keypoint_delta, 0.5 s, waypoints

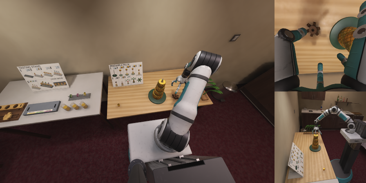R 447 798 603, -3 100 -3, -68 0 73, 111, tips 0 -65 147, 113 -36 129, 36 50 147, -37 50 147, -112 -36 130. Base. Camera 1786, 0 83 55, 100 0 0

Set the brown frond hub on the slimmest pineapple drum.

R531636488520500514495499501t500502500i500500500m501501500r499501500l498500499
